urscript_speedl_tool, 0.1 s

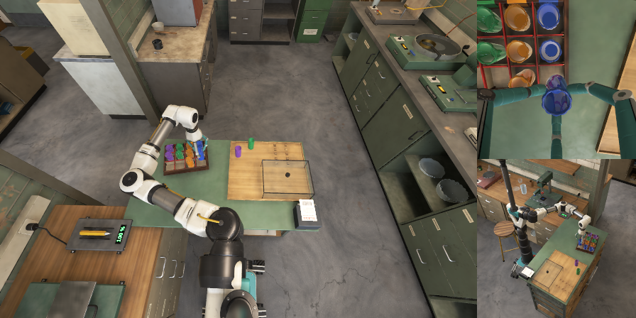R -226 928 622, 1 100 0, 92 -1 -38, 35, tips 0 -24 198, 20 12 199, -21 12 199. Base. Head -88 58. Camera 1079, 0 85 52, 100 0 0

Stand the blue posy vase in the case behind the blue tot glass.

speedl(in_tool([0.000, -0.006, 0.045, -0.01, -0.01, 0.06]), a=5)
rq_move(225)
set_thumb([0.000, 0.000, 0.000])
set_index([0.000, 0.000, 0.000])
set_middle([0.000, 0.000, 0.000])
set_base([0.000, 0.000, 0.00])
set_head([0.00, 0.00])
